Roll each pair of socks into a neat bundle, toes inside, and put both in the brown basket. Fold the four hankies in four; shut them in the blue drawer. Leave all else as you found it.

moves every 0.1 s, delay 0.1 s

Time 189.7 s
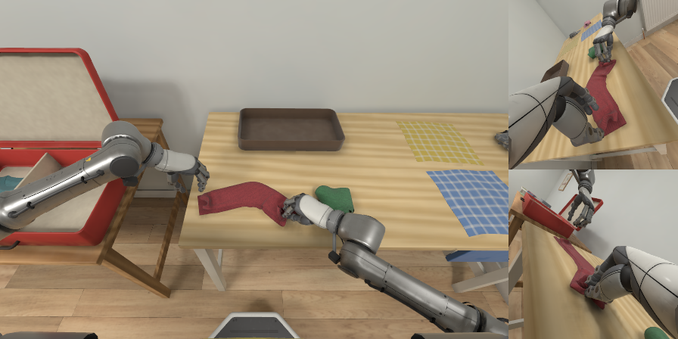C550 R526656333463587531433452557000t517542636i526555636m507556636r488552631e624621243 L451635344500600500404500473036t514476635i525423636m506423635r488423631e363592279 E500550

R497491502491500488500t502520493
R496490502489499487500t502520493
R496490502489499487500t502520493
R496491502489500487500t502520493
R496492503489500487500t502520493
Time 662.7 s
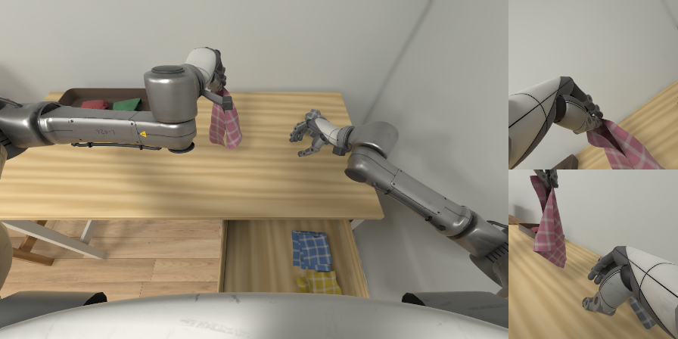C556 R533631361452587508467473591036t514525634i525577635m507577635r489577631e625610269 L475586375507585552488553416000t517457635i526445636m506447637r489448632e381566314 E500556

Lt502482494
Lt502482494
Lt502482494
Lt502482493
Lt502482493
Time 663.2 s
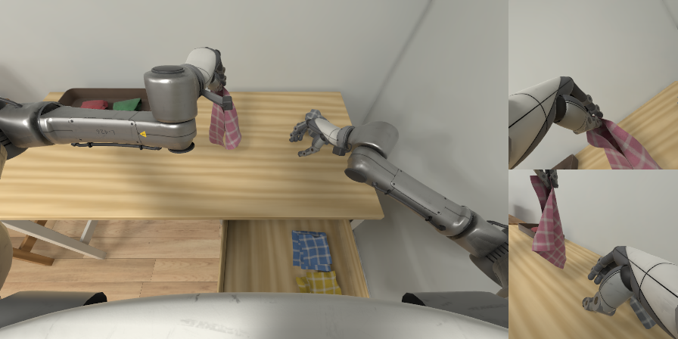C556 R533631361452587508467473591036t514525634i525577635m507577635r489577631e625610269 L475586375507585552488553416000t517457635i526445636m506447637r489448632e381566314 E500556

Lt502482493
Lt502482494
Lt502482494
R499499499t500503500i500499500m500498500r500498500 Lt502482494
R498498500499500502500i500499500m500499500r500497500 L500499499500502500500t502482493
R497498500498501503500t501508499i500497500m500499500 L500499500501505500500t502482493
R495498500498501504500t500501500i500499500m500499500 L500499501501508500500t502482493
R494498500497501505500t500502499 L500499501500510500500t502482494
R494497501497501506500t500497500i500499500m500498500 L500500501500511500500t502482494
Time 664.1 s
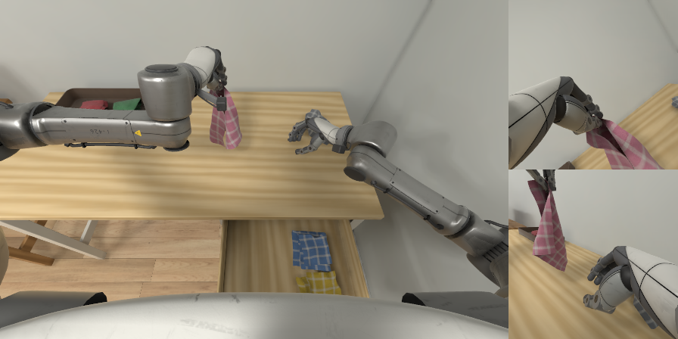C556 R531631361447585506470475592029t515529634i525575635m507575635r489574631e624611270 L476586376512585551479553418000t517457635i526445636m506447637r489448632e377564311 E500556

R494497501497501506500 L501500501500511499500t502482494
R494497501497501506500 L501499501500511499500t502482494
R494497501497501506500 L501498501500511500500t502482494
R494498501497501506500 L501499502500511500500t502482494
R494498500497502506500 L501499502500511500500t502483493e491492493
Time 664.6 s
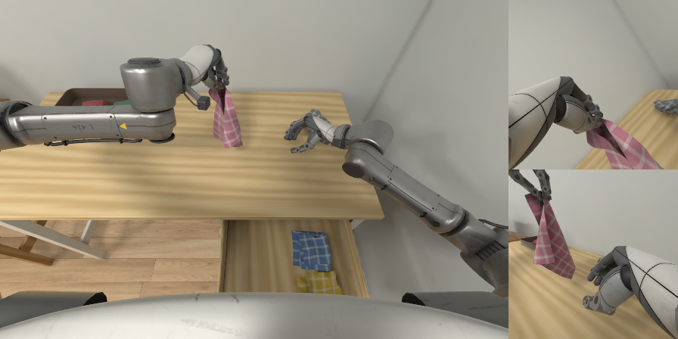C556 R528629362438578501474477594030t515528634i525574635m506574635r489574631e622613271 L477586377523585547463553424000t517457635i527444636m506446637r489448632e372562306 E500556

R494497500497502506500 L501499501500511499500t502483493
R494497500497501506500 L501499501500510499500t502483494
R493498501497501506500 L501499502500510500500t502482494
R494498501497501506500 L502499502500511500500t502482494
R494498501497501506500 L502499502500511500500t502482494
